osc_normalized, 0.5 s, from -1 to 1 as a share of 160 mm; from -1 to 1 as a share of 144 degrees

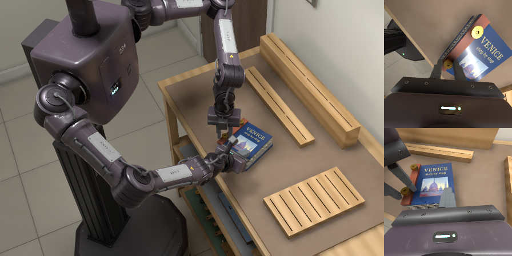R 483 157 75, 26 82 -52, 95 -30 0, 0. L 385 201 84, 0 0 -100, 97 26 0, 28. Base. Camera 874 -925 1498, -32 59 -74, 90 42 -6

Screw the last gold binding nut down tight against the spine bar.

[0.000, 0.000, 0.000, 0.000, 0.000, 0.000, 1.00, 0.003, 0.002, -0.002, 0.001, 0.002, 0.200, 0.50, 0.000, 0.000, 0.000]
